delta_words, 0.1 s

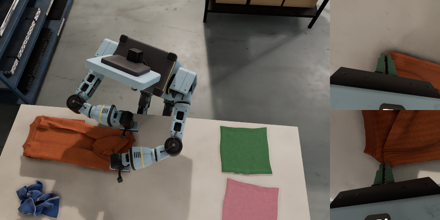R -257 1554 639, 0 100 1, -99 0 11, 4. L -292 1555 392, -1 100 1, -99 -1 11, 5. Base. Camera 2418, -2 89 46, 100 3 0

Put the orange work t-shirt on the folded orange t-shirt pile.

R left 13 up 16 away 4 tipaway 0 open 2 L left 11 up 16 away 3 tipaway 0 open 2 B500500500
